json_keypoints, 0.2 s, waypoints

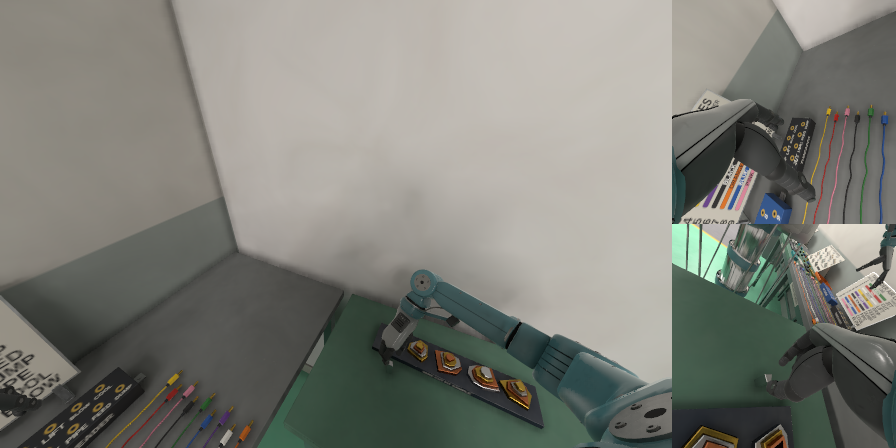R 357 -324 77, -1 1 -100, -15 99 1, 17, tips 15 24 124, 15 69 125, 6 43 74. L 408 341 257, 0 0 -100, -100 0 0, 96, tips 15 12 123, 21 -106 124, 4 -106 125. Base. Head -25 30. Camera 108 -38 690, 79 -36 -50, -42 -91 0
{"right": {"points": [357.9, -325.1, 197.4, 360.0, -342.2, 77.2, 354.4, -305.7, 77.6], "thumb": [15.1, 24.4, 124.5], "index": [15.4, 69.2, 125.5], "middle": [6.2, 43.3, 73.9]}, "left": {"points": [408.5, 341.2, 377.0, 350.5, 341.1, 257.0, 466.5, 341.1, 257.0], "thumb": [15.2, 12.0, 123.1], "index": [21.2, -105.7, 124.2], "middle": [4.1, -106.2, 125.3]}, "base": [0.0, 0.0, 0.000], "head": [-0.435, 0.523]}

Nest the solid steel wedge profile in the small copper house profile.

{"right": {"points": [356.2, -326.6, 197.5, 352.9, -342.6, 77.2, 360.4, -306.3, 77.9], "thumb": [15.7, 24.2, 124.5], "index": [15.3, 69.0, 125.4], "middle": [6.1, 43.6, 74.1]}, "left": {"points": [408.5, 341.2, 377.0, 350.5, 341.2, 257.0, 466.5, 341.2, 256.9]}, "base": [-0.1, 0.1, 0.000], "head": [-0.433, 0.525]}
